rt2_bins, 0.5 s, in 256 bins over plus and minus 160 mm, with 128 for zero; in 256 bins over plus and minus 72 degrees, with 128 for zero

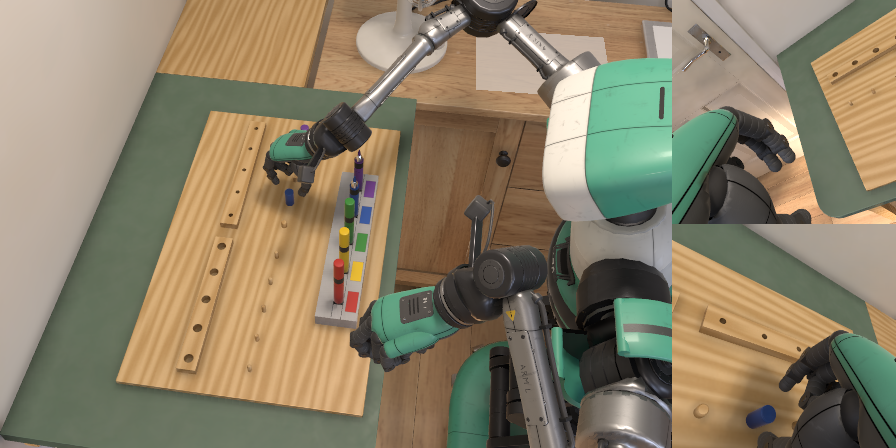R 611 -166 63, 3 -1 -100, 94 -33 4, 25, tips 15 19 124, 15 75 125, 6 44 74, -10 41 66, -21 39 59. L 380 248 280, 0 -1 -100, -99 -15 1, 42, tips 15 -18 124, 23 -75 125, 6 -75 125, -10 -40 66, -21 -39 59. Base. Camera 387 698 1121, 9 -59 -80, -99 -15 0

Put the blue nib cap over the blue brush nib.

0 129 127 111 129 128 127 217 128 134 128 128 122 128 128 128 128 128 128 128 128 128 128 128 128 128 128 128 128 144 128 128 128 128 128 128 128 128 128 128 128 128 128 128 128 128 128 128
